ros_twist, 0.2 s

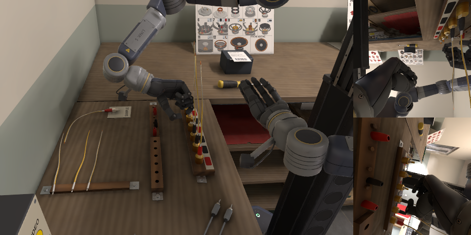R 331 -73 76, -49 69 -54, -82 -57 1, 9, tips 18 30 107, 18 64 108, 6 44 74, -10 40 66, -21 39 60. L 202 -13 196, 34 -82 46, 48 57 66, 0, tips 15 -41 123, 22 -51 126, 4 -50 125, -12 -51 122, -27 -53 109. Base. Camera 466 542 493, -14 -82 -56, -99 15 3

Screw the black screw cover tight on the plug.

right_twist: {linear: {x: -0.004, y: 0.033, z: -0.016}, angular: {x: 0.04, y: 0.04, z: 0.32}}
right_gripper: {position: 0.009}
right_thumb: {thumb_x: -0.002, thumb_y: 0.004, thumb_z: -0.002}
right_index: {index_x: -0.001, index_y: -0.008, index_z: -0.005}
right_middle: {middle_x: 0.000, middle_y: 0.000, middle_z: 0.000}
right_ring: {ring_x: 0.000, ring_y: 0.000, ring_z: 0.000}
right_little: {little_x: 0.000, little_y: 0.000, little_z: -0.005}
left_twist: {linear: {x: 0.000, y: 0.000, z: 0.000}, angular: {x: 0.00, y: 0.00, z: 0.00}}
left_gripper: {position: 0.000}
left_thumb: {thumb_x: 0.000, thumb_y: 0.000, thumb_z: 0.000}
left_index: {index_x: 0.000, index_y: 0.000, index_z: 0.000}
left_middle: {middle_x: 0.000, middle_y: 0.000, middle_z: 0.000}
left_ring: {ring_x: 0.000, ring_y: 0.000, ring_z: 0.000}
left_little: {little_x: 0.000, little_y: 0.000, little_z: 0.000}
cmd_vel: {linear: {x: 0.000, y: 0.000}, angular: {z: 0.00}}
